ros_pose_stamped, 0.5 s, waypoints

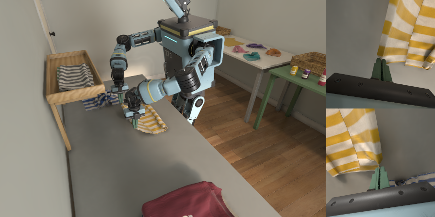R 470 -42 886, 4 0 -100, 100 2 4, 2. L 473 275 889, 4 0 -100, -100 0 -4, 2. Base. Camera 715 1145 1611, -36 -75 -56, -90 44 0
right_pose: {position: {x: 0.4704, y: -0.0416, z: 0.8857}, orientation: {x: 0.699, y: 0.714, z: 0.014, w: 0.016}}
right_gripper: {position: 0.0020}
left_pose: {position: {x: 0.4729, y: 0.2754, z: 0.8893}, orientation: {x: -0.708, y: 0.706, z: -0.016, w: 0.014}}
left_gripper: {position: 0.0022}
base: {forward: 0.0000, left: 0.0000, turn_left: 0.000}

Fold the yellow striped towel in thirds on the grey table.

right_pose: {position: {x: 0.4618, y: -0.0427, z: 0.9912}, orientation: {x: 0.698, y: 0.713, z: 0.047, w: 0.048}}
right_gripper: {position: 0.0000}
left_pose: {position: {x: 0.4636, y: 0.2764, z: 0.9948}, orientation: {x: -0.707, y: 0.705, z: -0.047, w: 0.046}}
left_gripper: {position: 0.0000}
base: {forward: 0.0001, left: 0.0000, turn_left: 0.000}
